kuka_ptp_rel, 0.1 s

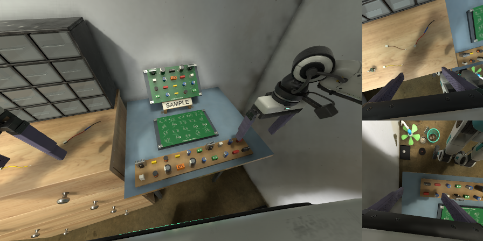R joints 79 74 -73 122 -89 97 -136, 369 -328 954, 0 0 -100, -6 100 0, 128. L joints 88 80 -66 125 -77 109 -133, 330 350 1036, 0 0 -100, 0 -100 0, 128. Torso joints 364. Base. Head -8 49. Camera 147 -11 1330, 65 -9 -75, -14 -99 0

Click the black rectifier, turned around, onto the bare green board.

R: PTP_REL {A1 -1.66, A2 0.19, A3 -0.96, A4 1.27, A5 -1.75, A6 -1.78, A7 0.34}
R: GRIP(88.0)
